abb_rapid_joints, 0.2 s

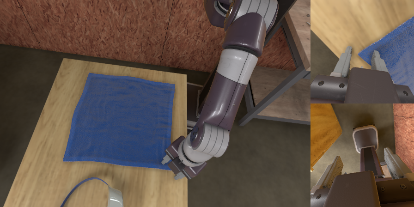R joints -34 16 -1 114 0 52 34, 349 13 1246, 0 0 -100, 0 -100 0, 94. L joints 82 73 -2 53 10 51 -36, 170 757 1031, 14 7 -99, 78 -63 7, 45. Torso joints 889. Camera 268 916 1635, -1 -51 -86, -98 -17 12
T_ROB_R: MoveAbsJ [-34.5,15.8,-1.3,113.7,0.1,51.8,34.4], vmax, fine, tool0;
T_ROB_R: g_MoveTo 94.0;
T_ROB_L: MoveAbsJ [81.9,72.7,-1.7,53.4,9.8,50.7,-36.5], vmax, fine, tool0;
T_ROB_L: g_MoveTo 45.5;
Set_torso [888.8];

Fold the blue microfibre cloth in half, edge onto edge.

T_ROB_R: MoveAbsJ [-34.6,15.9,-1.3,113.6,0.0,51.9,34.5], vmax, fine, tool0;
T_ROB_L: MoveAbsJ [81.9,73.1,-1.7,53.1,9.8,50.5,-36.5], vmax, fine, tool0;
T_ROB_L: g_MoveTo 45.7;
